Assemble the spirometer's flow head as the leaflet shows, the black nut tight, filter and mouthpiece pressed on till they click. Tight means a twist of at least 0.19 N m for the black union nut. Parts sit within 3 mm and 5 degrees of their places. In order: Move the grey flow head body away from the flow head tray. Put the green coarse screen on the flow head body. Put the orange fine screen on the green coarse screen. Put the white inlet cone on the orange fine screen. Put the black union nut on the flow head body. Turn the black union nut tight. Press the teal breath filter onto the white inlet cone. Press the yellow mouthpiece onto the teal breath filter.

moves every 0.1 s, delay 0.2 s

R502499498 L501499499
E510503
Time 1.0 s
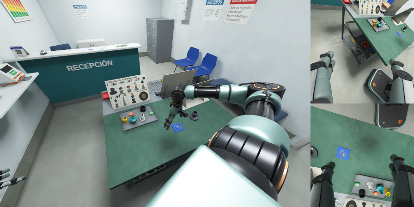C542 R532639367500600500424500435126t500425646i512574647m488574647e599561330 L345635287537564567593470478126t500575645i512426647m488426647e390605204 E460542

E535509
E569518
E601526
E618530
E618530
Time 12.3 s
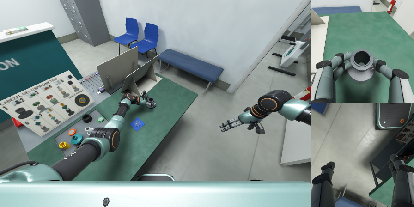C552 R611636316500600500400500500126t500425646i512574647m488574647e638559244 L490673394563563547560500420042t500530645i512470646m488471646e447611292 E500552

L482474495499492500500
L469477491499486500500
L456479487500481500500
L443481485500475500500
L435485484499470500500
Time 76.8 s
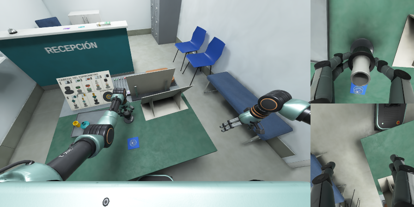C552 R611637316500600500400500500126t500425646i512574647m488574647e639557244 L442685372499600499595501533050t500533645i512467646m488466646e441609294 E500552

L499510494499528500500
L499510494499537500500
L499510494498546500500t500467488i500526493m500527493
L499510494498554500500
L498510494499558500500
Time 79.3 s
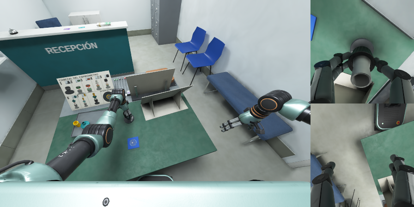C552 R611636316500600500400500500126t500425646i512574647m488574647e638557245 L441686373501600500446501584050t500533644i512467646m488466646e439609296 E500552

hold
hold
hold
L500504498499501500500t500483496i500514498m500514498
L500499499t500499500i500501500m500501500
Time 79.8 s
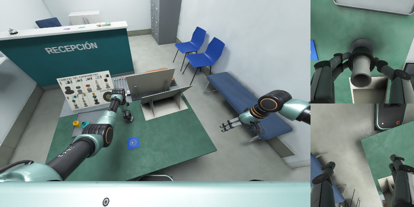C552 R611636316500600500400500500126t500425646i512574647m488574647e638557245 L441686373501600500477500597050t500533644i512467646m488466646e439609296 E500552

L500499500t500501500i500499500m500499500
L500499499501499500500t500502500i500498500m500498500
L500499498501495500500t500503500i500497500m500497500
L500499498500489500500t500505500i500496500m500496500
L499499499500478500500t500505500m500497500
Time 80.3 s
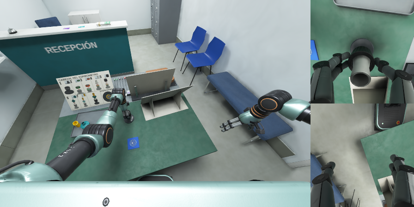C552 R611636316500600500400500500126t500425646i512574647m488574647e639557244 L441686372501600499475501597057t500537645i512464646m488463646e440609294 E500552

L499499499500467500500t500503500
L499499498500455500500t500501501
L499499498500446500500
L498499498500440500500
L498500498500440500500
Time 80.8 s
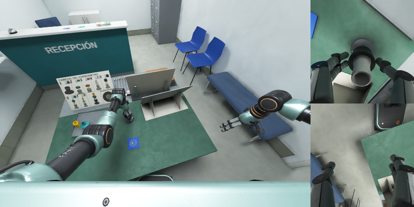C552 R611636316500600500400500500126t500425646i512574647m488574647e639557244 L441685372501600499428501569064t500541645i512461646m488460646e440609294 E500552

L499500498500440500500
L500500498500439500500
L500499498501440500500
L499499498501440500500
L499499498500440500500
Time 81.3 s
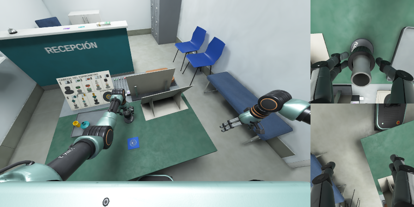C552 R611636316500600500400500500126t500425646i512574647m488574647e639557244 L441686371500600500405500468064t500541645i512461646m488460646e440610293 E500552

L500499498500440499500
L500499499500440500500
L500499499500440500500
L500499499500440500500
L500499498500439500500
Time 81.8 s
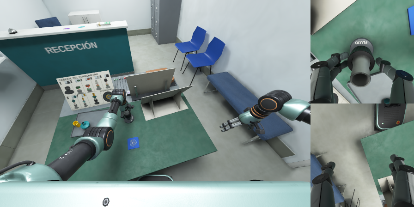C552 R611636316500600500400500500126t500425646i512574647m488574647e639557244 L441686371499600501483500401064t500541645i512460646m488460646e440611293 E500552

L500499499500439500500
L499499500501439500500
L499499500501440500500
L499499499500440500500
L500499499500440499500
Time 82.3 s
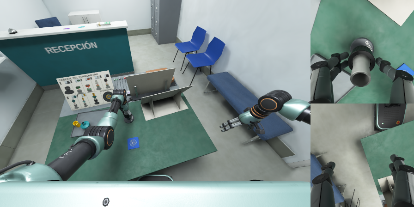C552 R611637316500600500400500500126t500425646i512574647m488574647e639557244 L441686371499600500580501439064t500541645i512460646m488460646e441610293 E500552

L500499500500439499500
L499500499500439500500
L498499499500439500500
L498499499500439500500
L498499500500441500500
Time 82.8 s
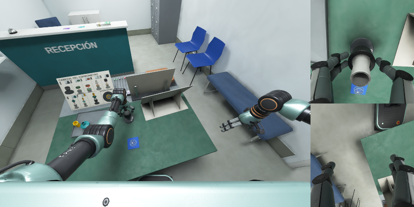C552 R611637316500600500400500500126t500425646i512574647m488574647e639557244 L442686372500600499591501541064t500541645i512460646m488460646e441609294 E500552

L499499500500450500500
L499499499500462500500
L499499498500479500500
hold
hold
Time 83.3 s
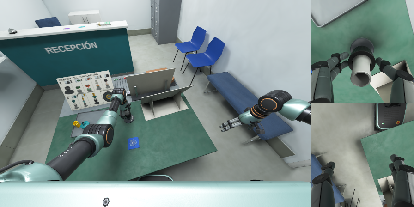C552 R611637316500600500400500500126t500425646i512574647m488574647e639557244 L441686372500600499528501596064t500541645i512460646m488460646e440609295 E500552

hold
Lt500492500i500508500m500508500
Lt500497499i500502500m500502500
Lt500486498i500511499m500511499
Lt500475493i500518496m500518496
Lt500467489i500525494m500525494
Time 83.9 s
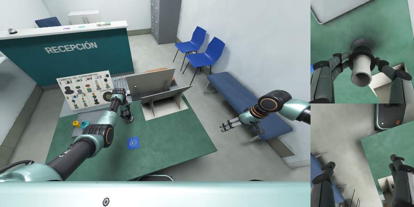C552 R611637316500600500400500500126t500425646i512574647m488574647e639557244 L441686372500600499525501597054t500536645i512465646m488465646e440609295 E500552

hold
L499501498t500467488i500528493m500527493
L499505497
L499507496500504500500
L499509495500512500500
L499509495500523500500
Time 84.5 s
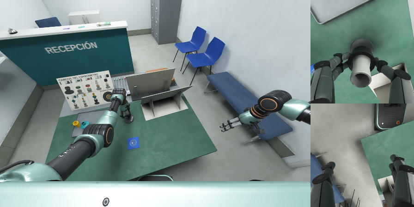C552 R611637316500600500400500500126t500425646i512574647m488574647e638557245 L441686372500600499525501597050t500533645i512466646m488466646e440609295 E500552

L499509495499533500500
L499509495499543500500
L499509495499552500500
L499509495499558500500
L499509495499561500500
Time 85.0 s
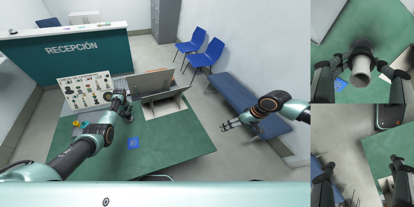C552 R611637316500600500400500500126t500425646i512574647m488574647e638557245 L441686372499600500578501562050t500533645i512466646m488466646e440609296 E500552

L499509494499559499500
L499509494499559499500
L499509494499560500500
L499509495499559500500
L499509495499560500500
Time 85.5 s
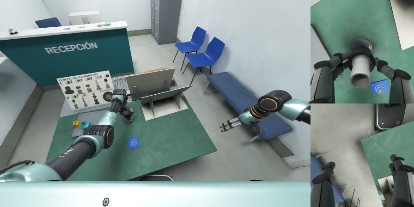C552 R611636316500600500400500500126t500425646i512574647m488574647e638557245 L441686372499600501593502462050t500533644i512466646m488466646e441610294 E500552

L498509495499560500500
L498509495499560500500
L498509495499559500500
L498509495499560500500
L498509495499561500500
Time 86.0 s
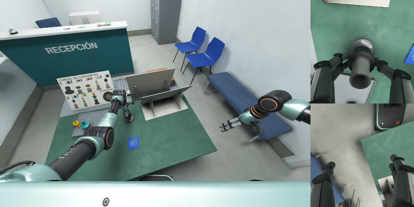C552 R611636316500600500400500500126t500425646i512574647m488574647e638557245 L441687372499600502513502401050t500533644i512466646m488466646e440611293 E500552

L498509496499560500500
L499509496499561501500
L499509496499560501500
L499509496499560500500
L499509496499559500500
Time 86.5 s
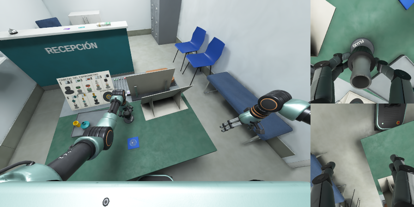C552 R611636316500600500400500500126t500425646i512574647m488574647e638557245 L441687372500600502426501433050t500533644i512466646m488466646e440611294 E500552

L499509496499560500500
L499509496499560501500
L499509496499561501500
L500509496499560501500
L500509496499560500500
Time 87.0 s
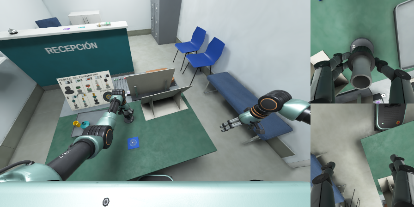C552 R611636316500600500400500500126t500425646i512574647m488574647e638557245 L441687372501600501409500541050t500533644i512466646m488466646e440610295 E500552

L500509496499554500500
L500509495499544501500
L500509495500529501500
L499509495500514500500
hold
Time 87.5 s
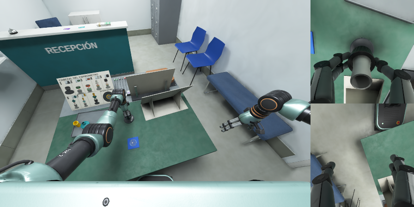C552 R611636316500600500400500500126t500425646i512574647m488574647e638557245 L441687373500600500470500595050t500533644i512466646m488466646e440608296 E500552

hold
L499503497t500475493i500521496m500520496
L499498498t500491498i500507499m500507499
L499498499t500501500i500499500m500499500
L499498499500499500500t500502500i500498500m500498500
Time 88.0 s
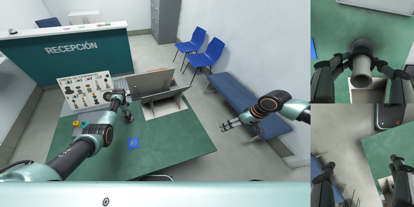C552 R611636316500600500400500500126t500425646i512574647m488574647e638557245 L441686372501600499473501596051t500534645i512466646m488466646e440608295 E500552

L499498499500495500500t500503500i500497500m500497500
L499499498500490500500t500503500i500497500m500497500
L499499498500479500500t500504500i500496500m500497500
L499499498500467500500i500498500
L499499499500454500500t500502501
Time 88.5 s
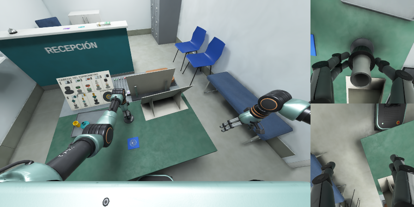C552 R611636316500600500400500500126t500425646i512574647m488574647e639557244 L441686372501600499458501591060t500539645i512461646m488462646e440609295 E500552

L499500498500445500500
L499500498500441500500i500499501
L499499498500440500500
L499499498500439500500
L499499497500439500500
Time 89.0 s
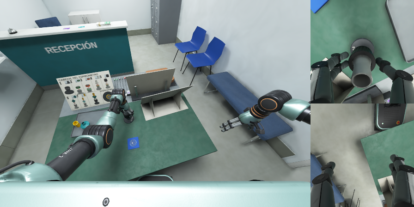C552 R611636316500600500400500500126t500425646i512574647m488574647e639557244 L441686372501600500405501530064t500541646i512460646m488461646e440609294 E500552

L499499498500441500500
L500499498500441500500
L500499499500441500500
L500499498500440500500
L500499499501439500500
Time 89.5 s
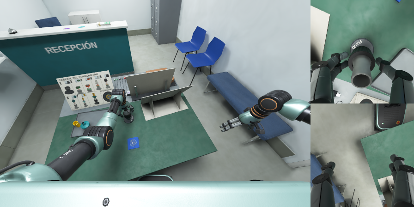C552 R611636316500600500400500500126t500425646i512574647m488574647e639557244 L441686371500600500437500423064t500541646i512460647m488461646e440610293 E500552

L500499499501440500500
L499500499500440500500
L499499499500440500500
L500499499500440500500
L500499499500440500500
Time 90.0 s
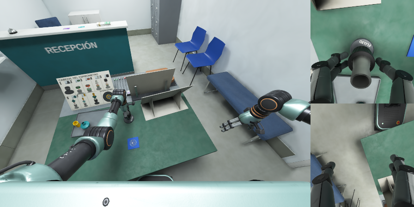C552 R611637316500600500400500500126t500425646i512574647m488574647e639557244 L441686371499600500538501408064t500541646i512460647m488461646e441610293 E500552

L499499499500441500500
L499499500501440500500
L499499499500440500500
L499499499500441499500
L499499500500441500500
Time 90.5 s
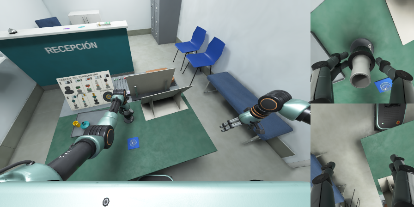C552 R611637316500600500400500500126t500425646i512574647m488574647e639557244 L442686371499600500598501480064t500541646i512460647m488461646e441610294 E500552

L499499500500439500500
L499499499500440500500
L498499499500441500500
L499499499500450500500
L499499499500463500500
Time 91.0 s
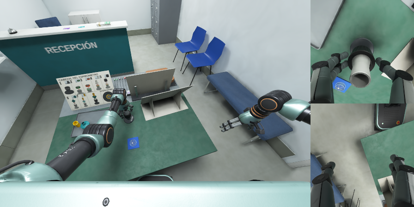C552 R611637316500600500400500500126t500425646i512574647m488574647e639557244 L441686372500600499556501583064t500541646i512460647m488461646e440608295 E500552

L499499499500479500500
hold
L499499499
hold
Lt500496500i500504500m500504501
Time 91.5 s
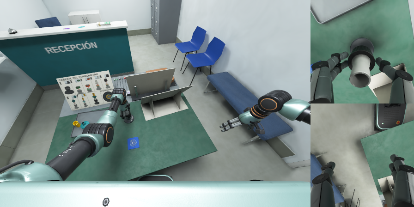C552 R611637316500600500400500500126t500425646i512574647m488574647e639557244 L441686372500600499524501597064t500541646i512460647m488461646e440608295 E500552

Lt500489500i500512500m500510501
Lt500492499i500506499m500506500
Lt500481495i500514497m500515497
Lt500470490i500522494m500523494
Lt500468488i500525493m500526493
L499499498t500466487i500527493m500528492
L499502497
L499506496501501500500t500467488
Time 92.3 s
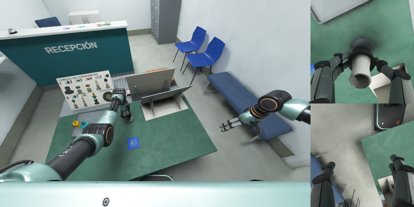C552 R611637316500600500400500500126t500425646i512574647m488574647e639557244 L441686372500600499525501597051t500533645i512466646m488466647e440608295 E500552

L499508495500508500500
L499509495500517500500
L499509495499528500500
L500509495499539500500
L500509495499549500500
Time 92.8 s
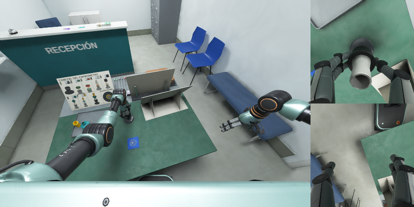C552 R611637316500600500400500500126t500425646i512574647m488574647e638557245 L441687373500600500540500592050t500533645i512466646m488466646e440608296 E500552

L500509494500555499500
L499509494500559499500
L499509494499559500500
L499509494499561500500
L499509494499559500500
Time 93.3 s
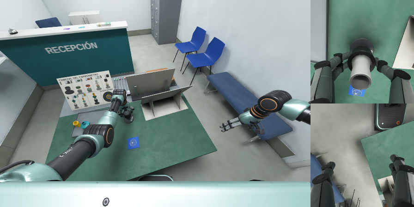C552 R611637316500600500400500500126t500425646i512574647m488574647e638557245 L441687372499600500597501524050t500533645i512466646m488466646e440609295 E500552

L499509495499559500500
L499509495499560500500
L499509495499560500500
L499509495499559500500
L499509495499561500500
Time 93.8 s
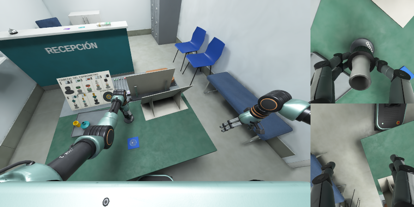C552 R611636316500600500400500500126t500425646i512574647m488574647e638557245 L441687372499600501569502428050t500533645i512466646m488466646e441610294 E500552

L499509495499560500500
L499509495499559500500
L499509495499559500500
L499509495499560500500
L499509495499560500500
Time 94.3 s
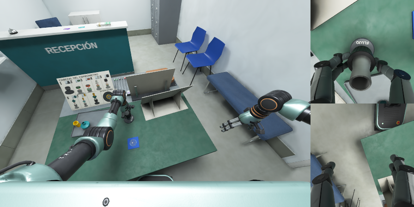C552 R611636316500600500400500500126t500425646i512574647m488574647e638557245 L441687372499600502470502405050t500533645i512466646m488466646e440611293 E500552

L499509496499560500500
L500509496498559500500
L500509495499559500500
L500509495499560500500
L500509495499560501500
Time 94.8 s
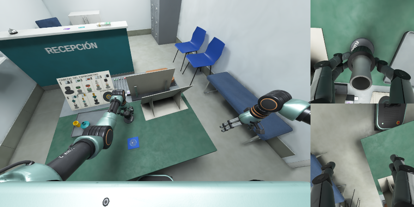C552 R611636316500600500400500500126t500425646i512574647m488574647e638557245 L441687372501600501402501478050t500533645i512466646m488466646e440610294 E500552

L500509495499559501500
L500509495499561500500
L500509495499558500500
L500509495499549501500
L500509495499537501500
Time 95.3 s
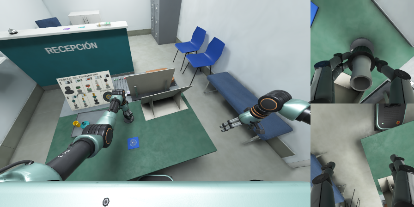C552 R611636316500600500400500500126t500425646i512574647m488574647e638557245 L441687373501600501434501575050t500533645i512466646m488466646e439609295 E500552

L500509495499522500500
hold
hold
hold
L499503496t500483496i500514498m500515498
